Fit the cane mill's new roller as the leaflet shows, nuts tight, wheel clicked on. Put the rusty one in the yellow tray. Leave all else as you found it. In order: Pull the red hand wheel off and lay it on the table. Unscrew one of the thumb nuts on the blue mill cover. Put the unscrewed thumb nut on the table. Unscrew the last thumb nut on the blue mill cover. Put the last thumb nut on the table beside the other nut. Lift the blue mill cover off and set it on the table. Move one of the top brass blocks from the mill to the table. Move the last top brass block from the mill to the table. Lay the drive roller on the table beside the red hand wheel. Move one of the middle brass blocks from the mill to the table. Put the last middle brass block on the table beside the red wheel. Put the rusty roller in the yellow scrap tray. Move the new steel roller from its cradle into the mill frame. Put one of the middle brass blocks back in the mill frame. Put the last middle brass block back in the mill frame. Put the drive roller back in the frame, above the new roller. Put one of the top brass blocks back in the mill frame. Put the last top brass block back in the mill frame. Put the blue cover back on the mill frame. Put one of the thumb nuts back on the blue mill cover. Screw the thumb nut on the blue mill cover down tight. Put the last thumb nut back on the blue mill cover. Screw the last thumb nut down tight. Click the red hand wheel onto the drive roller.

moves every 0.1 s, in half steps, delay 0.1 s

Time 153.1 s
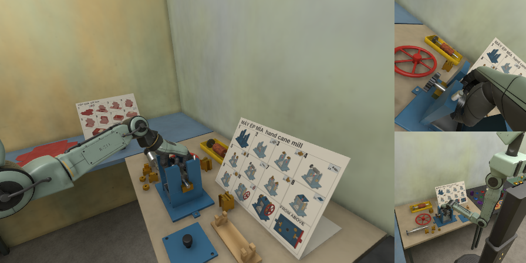C523 R469614422500600500590500544043t520526649i531587650m508587650r487552568e392557336

hold
hold
R497492497
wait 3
R499500499500502500500t502519496i499490498m500490497
Rt499500500i500499500m500499500
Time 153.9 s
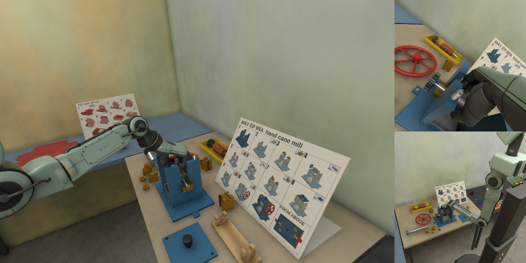C523 R469614422500600500590500544043t520526649i531587650m508587650r487552568e392557335

Rt500499500i500501500m500501500
Ri500501500
Ri500501500m500501500
Rt501500500i500501500
